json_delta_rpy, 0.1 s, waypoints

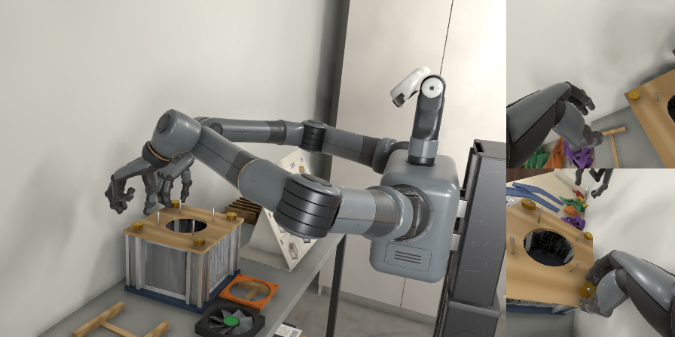R 691 38 196, 0 -1 -100, 42 91 -1, 35, tips 17 21 123, 26 72 125, 6 72 124, -13 40 67. L 639 321 283, 1 0 -100, -99 -13 0, 44, tips 17 -17 123, 26 -77 124, 6 -77 125, -13 -40 67. Base. Camera 61 1182 697, 32 -90 -29, -94 -35 6

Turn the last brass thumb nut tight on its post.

{"right": {"position": {"x": -1.1, "y": -0.1, "z": -3.0}, "rotation": {"roll": 0.5, "pitch": -0.1, "yaw": 14.2}, "thumb": {"thumb_x": 0.1, "thumb_y": 0.1, "thumb_z": 0.0}, "index": {"index_x": -0.1, "index_y": -0.4, "index_z": -0.1}, "middle": {"middle_x": 0.0, "middle_y": -0.1, "middle_z": 0.0}, "ring": {"ring_x": -0.2, "ring_y": 0.1, "ring_z": -0.4}}, "left": {"position": {"x": 0.4, "y": -0.4, "z": -0.4}, "rotation": {"roll": 0.2, "pitch": -0.4, "yaw": 0.6}, "grip": 0.45, "thumb": {"thumb_x": 0.1, "thumb_y": -0.2, "thumb_z": 0.0}, "index": {"index_x": -0.5, "index_y": -0.1, "index_z": 0.0}, "middle": {"middle_x": 0.0, "middle_y": 0.5, "middle_z": -0.1}, "ring": {"ring_x": -0.2, "ring_y": -0.1, "ring_z": -0.5}}}
